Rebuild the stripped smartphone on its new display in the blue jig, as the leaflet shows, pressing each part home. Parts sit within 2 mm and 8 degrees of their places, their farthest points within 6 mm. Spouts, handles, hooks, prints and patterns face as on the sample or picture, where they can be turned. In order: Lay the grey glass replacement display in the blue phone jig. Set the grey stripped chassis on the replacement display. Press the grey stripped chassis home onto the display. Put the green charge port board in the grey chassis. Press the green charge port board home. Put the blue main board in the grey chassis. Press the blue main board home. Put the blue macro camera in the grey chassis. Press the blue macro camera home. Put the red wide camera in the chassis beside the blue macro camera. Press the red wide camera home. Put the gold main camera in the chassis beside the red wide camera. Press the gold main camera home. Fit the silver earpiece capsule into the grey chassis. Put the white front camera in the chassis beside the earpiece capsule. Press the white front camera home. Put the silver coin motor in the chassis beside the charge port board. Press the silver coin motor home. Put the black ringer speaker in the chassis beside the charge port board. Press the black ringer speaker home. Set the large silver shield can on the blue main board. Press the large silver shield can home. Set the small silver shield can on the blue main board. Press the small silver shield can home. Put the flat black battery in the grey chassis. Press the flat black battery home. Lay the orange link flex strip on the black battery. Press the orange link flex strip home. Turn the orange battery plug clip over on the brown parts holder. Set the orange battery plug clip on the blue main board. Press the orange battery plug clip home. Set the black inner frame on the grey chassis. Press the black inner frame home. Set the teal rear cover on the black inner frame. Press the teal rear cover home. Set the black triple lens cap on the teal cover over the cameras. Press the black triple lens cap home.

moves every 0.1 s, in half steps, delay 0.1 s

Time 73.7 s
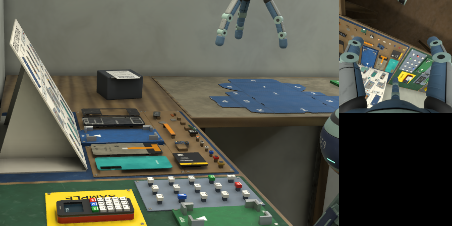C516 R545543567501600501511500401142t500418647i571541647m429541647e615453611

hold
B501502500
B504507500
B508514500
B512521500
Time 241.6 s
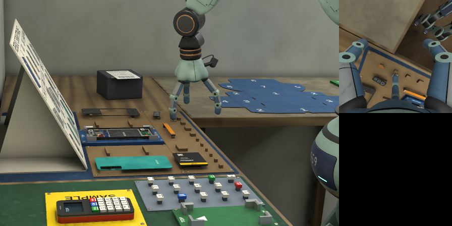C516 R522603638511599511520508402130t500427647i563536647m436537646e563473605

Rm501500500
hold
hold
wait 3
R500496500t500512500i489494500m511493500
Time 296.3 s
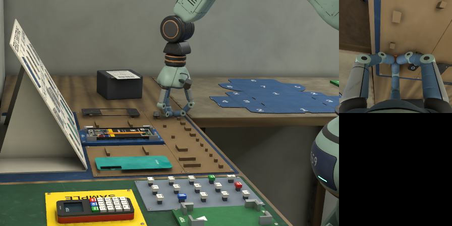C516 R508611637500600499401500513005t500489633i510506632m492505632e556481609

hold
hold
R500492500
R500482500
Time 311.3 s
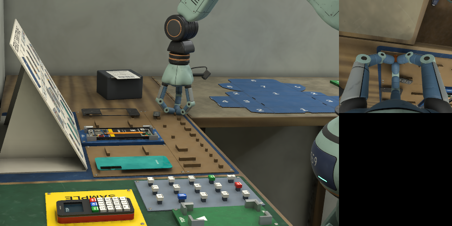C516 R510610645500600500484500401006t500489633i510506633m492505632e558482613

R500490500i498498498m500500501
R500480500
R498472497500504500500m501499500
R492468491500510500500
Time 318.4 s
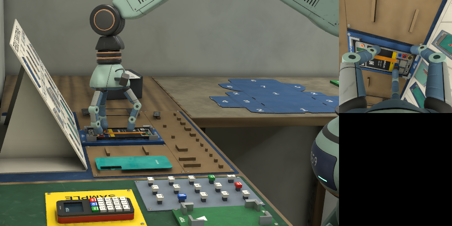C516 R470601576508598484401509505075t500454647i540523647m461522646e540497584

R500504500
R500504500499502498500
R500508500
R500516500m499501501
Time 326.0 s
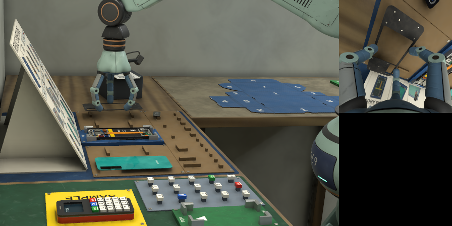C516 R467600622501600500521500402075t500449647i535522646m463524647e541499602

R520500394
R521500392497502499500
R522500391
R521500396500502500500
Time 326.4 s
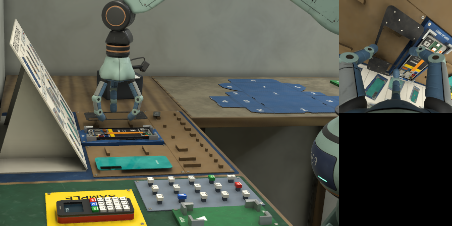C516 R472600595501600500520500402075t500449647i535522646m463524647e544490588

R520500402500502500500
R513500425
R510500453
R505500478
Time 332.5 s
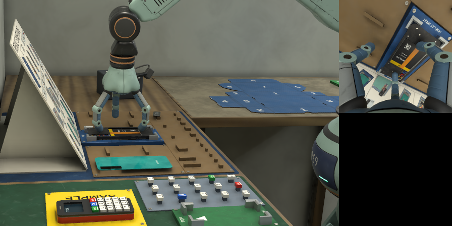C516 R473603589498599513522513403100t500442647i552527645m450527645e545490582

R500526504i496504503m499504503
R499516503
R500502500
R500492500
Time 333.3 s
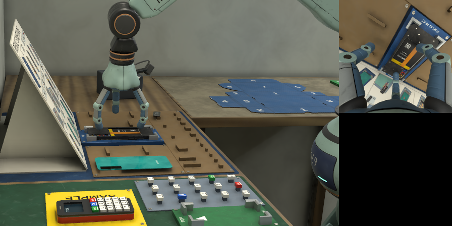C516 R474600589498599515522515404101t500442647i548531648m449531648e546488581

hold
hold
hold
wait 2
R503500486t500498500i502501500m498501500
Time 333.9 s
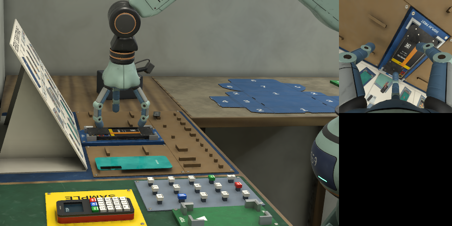C516 R474599589498599516522516404100t500442647i550529647m450529647e546488581

R509500466497500499500
R515500435494500499500
R519502412493500500500
R522502398492500498500
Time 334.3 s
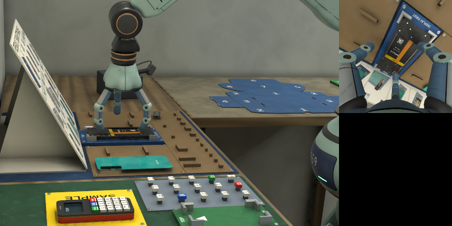C516 R476599579498599513522513403103t500440647i552530647m449530647e548486576

R526504388491500497500
R526502388491500497500
R526502388490498499500
R525502391490498499500
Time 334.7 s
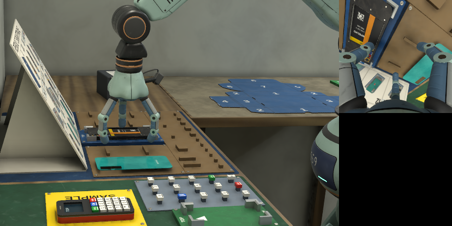C516 R481600555500600507522507403104t500440647i552530647m449530647e550486567

R524502394491500497500
R521502410492500498500
R514502436493500500500
R508504464
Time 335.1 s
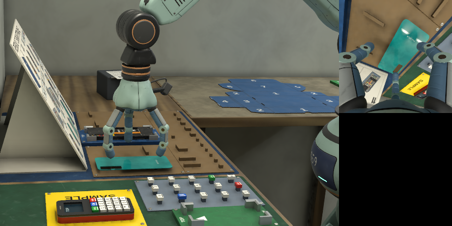C516 R486600534501600502523501403104t500440647i552530647m449530647e551487559

R503504486
hold
hold
hold
hold
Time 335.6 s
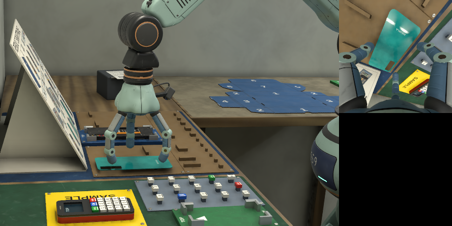C516 R487601531501600500523500403104t500440647i552530647m449530647e551487558

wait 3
R500506500
R500514500
R501518502
R501516502
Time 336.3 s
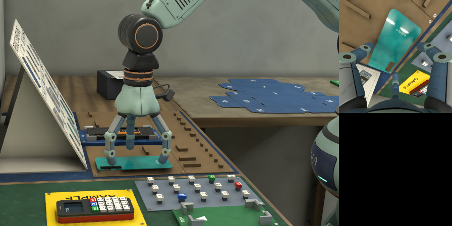C516 R487602531501600500523500403104t500440647i552530647m449530647e551488558

R502514499
R502514499
R500510500
hold
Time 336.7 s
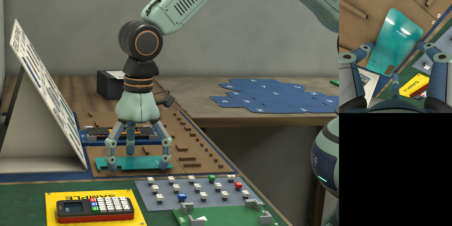C516 R487606531501600500523500403104t500440647i552530647m449530647e550490558

R500502500
hold
R500500500
hold
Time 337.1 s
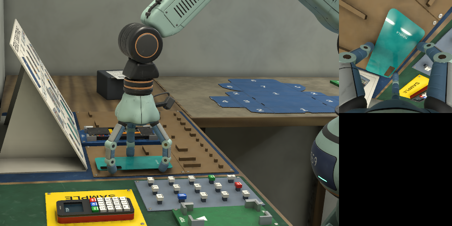C516 R487606531501600500523500403104t500440647i552530647m449530647e549490558

Rt500507500i495497500m505497500
Rt500513500i490494500m510494500
Ri490494500m510494500
Rt500497500i490494500m510494500
Rt500496500i494496499m505496499
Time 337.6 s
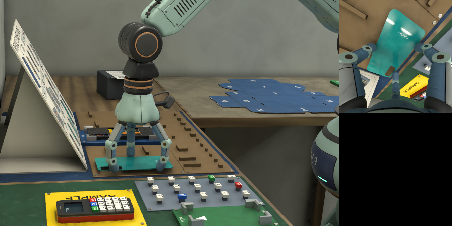C516 R487606531501600500523500403091t500446647i546527647m455527647e550489558

Rt500501500i496497500
Rt500508499i493496499m506496499
Rm506496500
Rt500508500i493495500m507496500
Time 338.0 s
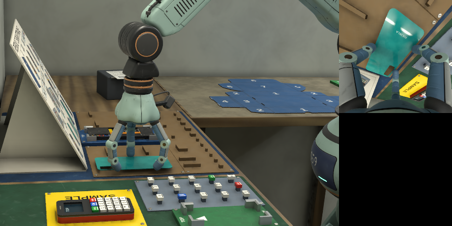C516 R487606531501600500523500403082t500447646i540524646m460524646e550489557

Rt500508500i492494500m507495500
Rt500508500i492494499
R500502500
R500496500
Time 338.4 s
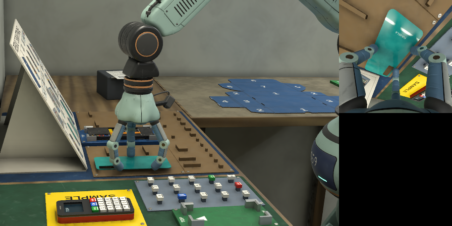C516 R487605531501600500523500403076t500449647i537524647m464522646e550489558

R499486503
R498476508
R496474519
R490482544
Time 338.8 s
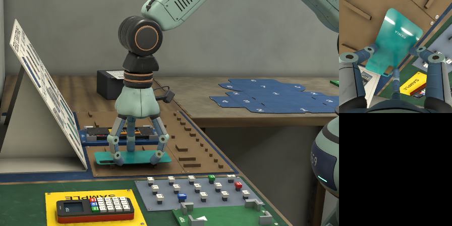C516 R486601533501600500523500403074t500449647i535523646m465522647e551487559

R484490572
R480498591
R480500598
R478500602502498499500
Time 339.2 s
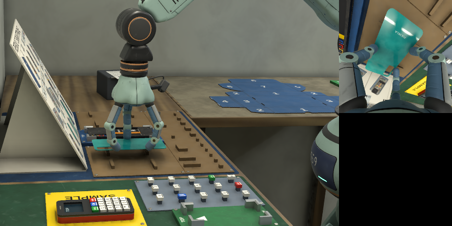C516 R483600548501600500523500403074t500449647i535523646m465522647e550485565

R478500602
R478502600
R481500593
R487500568
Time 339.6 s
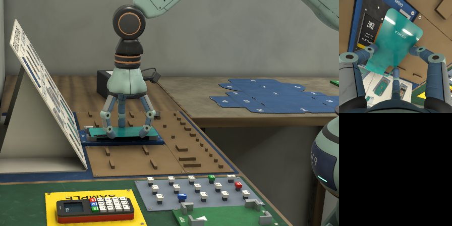C516 R479600570501600500524500403074t500449647i535523646m465522647e548486576

R492500543
R495502522
hold
hold
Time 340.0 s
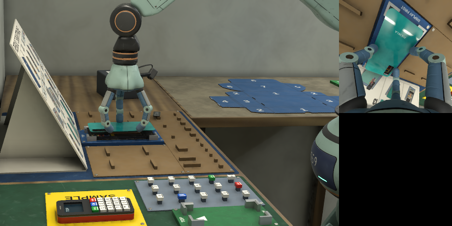C516 R477600579502600500524500403074t500449647i535523646m465522647e547487581

hold
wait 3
R499502498
R499504498
R499506498499500503500
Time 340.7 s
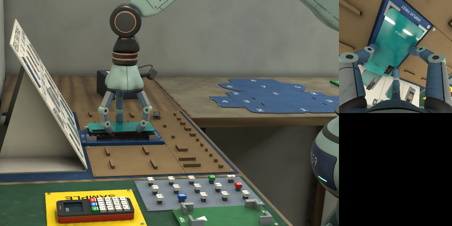C516 R477601579501600500524500403074t500449647i535523646m465522647e547487580

R499506498
R501506497
R500506500
R500504500
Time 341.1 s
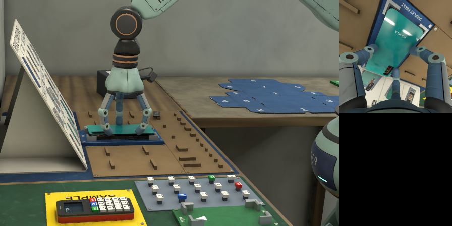C516 R477602578500600500524500403074t500449647i535523646m465522647e547487580

R500502500
R500502500
hold
hold
hold
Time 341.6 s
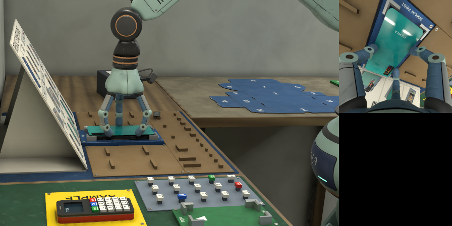C516 R477603578500600500524500403074t500449647i535523646m465522647e546488580

Rt500507499i498496499m502496499
Rt500501500i505500500m495500500
Rt500495500i512505501m487505500
Rt500493500i515506500m485507500
Ri512506500m487506500
Rm494503500
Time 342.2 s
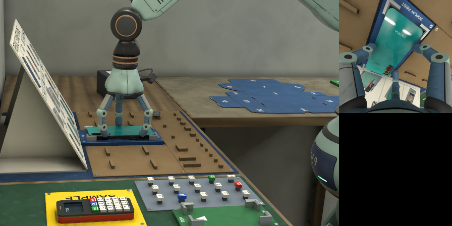C516 R477603578500600500524500403093t500444647i546527647m454527647e546488580

hold
Ri501500500
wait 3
R500494500
R500486500
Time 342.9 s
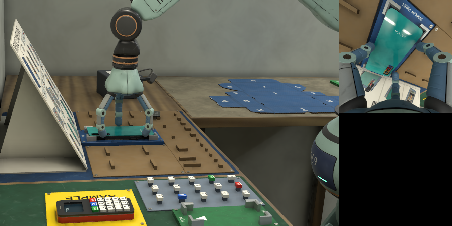C516 R477603578500600500524500403100t500442647i550529646m450529647e546488580

R497482507503500501500
R496484517507500500500
R492490531513502501500
R488496541517502504500
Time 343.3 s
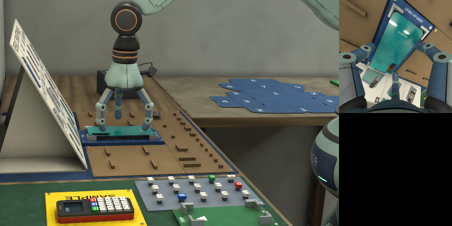C516 R476599582500600505523505403100t500442647i550529646m450529647e547486581

R489500538517500504500
R492502531514500503500
R495500518
R499500506503500501500
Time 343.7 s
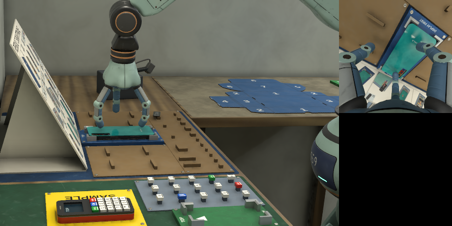C516 R474599589498599514523515404100t500442647i550529646m450529647e547487581

R500500500
hold
hold
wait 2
R500504500
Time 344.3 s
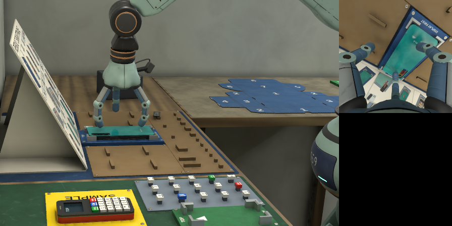C516 R474599589497599515523515404100t500442647i550529646m450529647e547487581

R500508500
R498510501502502499500
R498510501
R500510500
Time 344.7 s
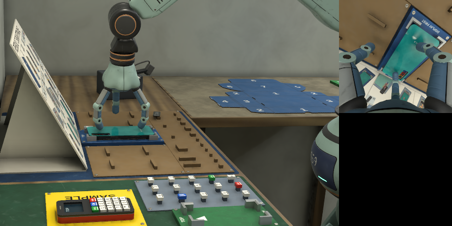C516 R473601589498599516522516404100t500442647i550529646m450529647e546489581

R503510501
R503516501
R501524502
R501532502
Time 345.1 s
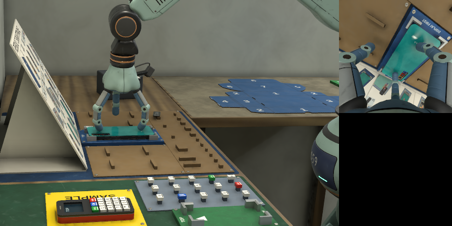C516 R473602589497599515522515404100t500442647i551528646m450528646e545489581

R501538502
R501538502i499501502m500502501
R502538503i498502502
R502538503i498503503m500503502
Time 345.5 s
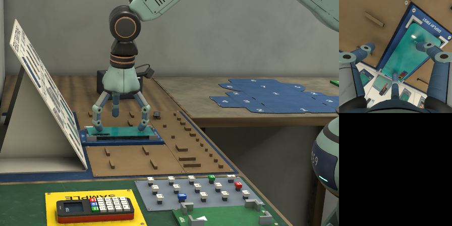C516 R473602589498599513522513403100t500442647i551528645m450527645e545489582

Rm500504502
R501528502
R501516502i498503503m500504503
R501502502i498503503
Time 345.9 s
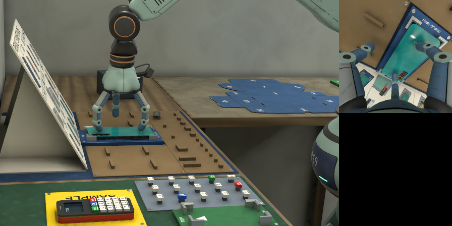C516 R473602589498599513522513403100t500442647i551528646m450528646e545490582

R500492500m500504502
R500486500i499502501
R500484500i500499499m500501500
Ri501498498m500498499
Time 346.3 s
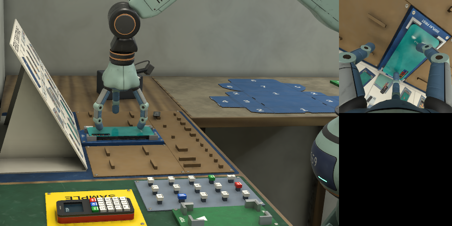C516 R474599589498599515522515404101t500442647i549531648m449532648e546488581

Rm500497499
R500500500
Rm500499499
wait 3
R504500509498510501500t500512500i490494500m510494500
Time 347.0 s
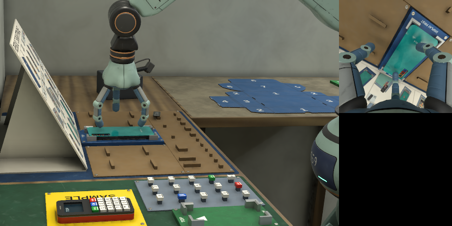C516 R474599589498599516522516404100t500442647i550529647m450529646e546488581

R510500522497526499500m511494500
R519502540497546499500t500510500i490494500m511494500
R526502559496566500500t500506499i490494493m510494493
R532502572494580502500t500510493i490494490m510494490
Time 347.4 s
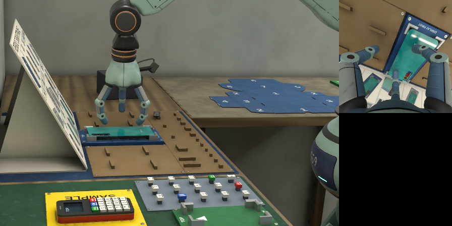C516 R477599596502599514496514401076t500453647i540523646m461523646e547487586

R535502577492586503500t500511489i489493487m511494487
R536502579492590503500t500512488i490494492m510494492
R535502580495590503500t500510492i491495495m508495495
R536502579496590505500t500507496i497499498m503498498
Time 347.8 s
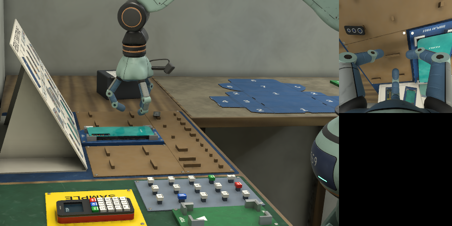C516 R485599613506600506435508424046t500467635i526515634m474515634e549485596

R536502579497590507500t500504499i497498499m503498499
R536502574497584507500t500503500m502499500
R532504568499576506500t500496503i494497498m505497498
R523508550500556504500t500500501i499500500m501500500
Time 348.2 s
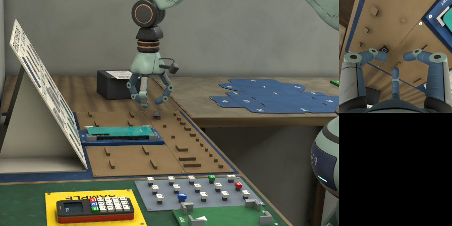C516 R492600629503600500402503480036t500473633i522513632m478513632e554482605

R514512529502534503500t500502499
R507516515501516502500t500504498
R503518505m499500501
R500512500500500500500
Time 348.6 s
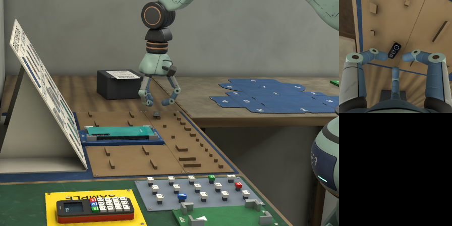C516 R495602635501600500400501503035t500474633i521513632m479513632e554483607

hold
hold
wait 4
R500506500
R501512497
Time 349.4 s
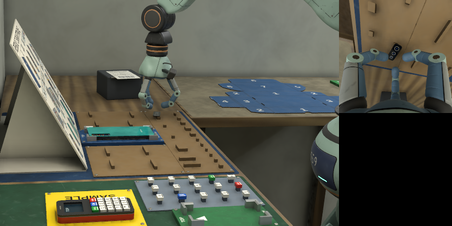C516 R495604635501600500400501503035t500475633i521513632m478512633e553484607

R501514497501502502500
R502516499
R500514500
R500512500
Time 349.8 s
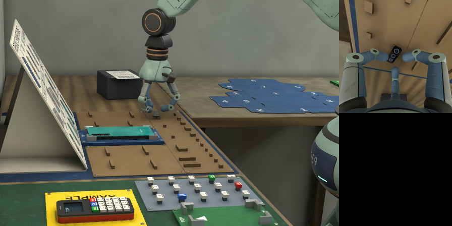C516 R495607634501600501400501504035t500475633i521513632m478512633e552485607

R500508500
hold
R500502500
hold
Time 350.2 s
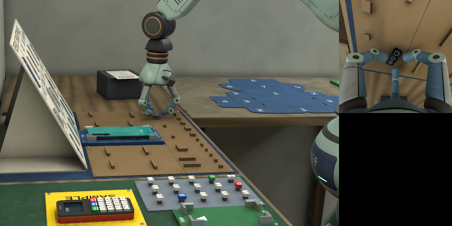C516 R495609634501600501400501504035t500475633i521513632m478512633e552485607

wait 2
Rt500505500i496498500m505498500
hold
Ri496497500m505497500
Rt500499500i500499500m501499500
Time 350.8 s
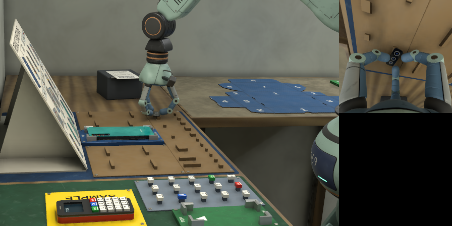C516 R495609634501600501400500504026t500479633i518511632m482511633e552486607

Rt500501499i498498499m502498498
Rm503498498
Rt500502499
Ri498499499
Rt500503499
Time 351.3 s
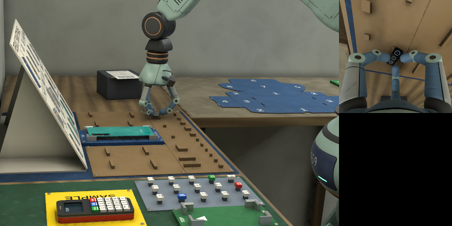C516 R495609634501600501400501504024t500478633i517510632m484510632e552486607

Rm500498500
Ri500498500
hold
hold
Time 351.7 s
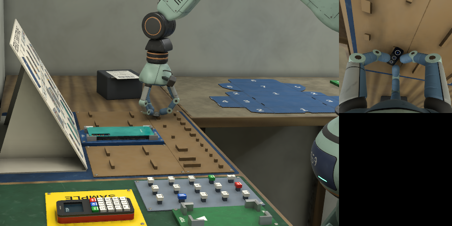C516 R495609634501600501400501504023t500479633i516510632m484510632e552486607

R500494500
R500484500
R498478497500502500500
R494476487500508500500
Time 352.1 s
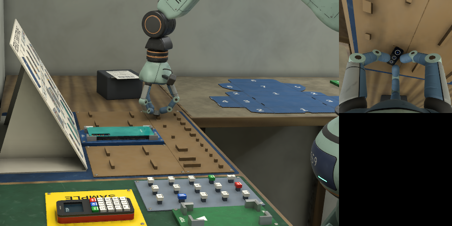C516 R495606634500600501400500504023t500479633i516510632m484510632e553484607

R485482469500520500500
R475492450500532500500
R462498427500544500500
R455500412500554500500
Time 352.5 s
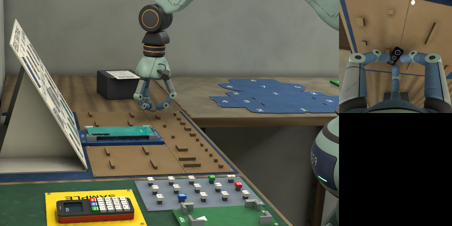C516 R492603628501600501402500518023t500479633i516510632m484510632e553483603

R452502407498558501500
R451502405498560501500
R453502404498560501500
R453502404500560500500
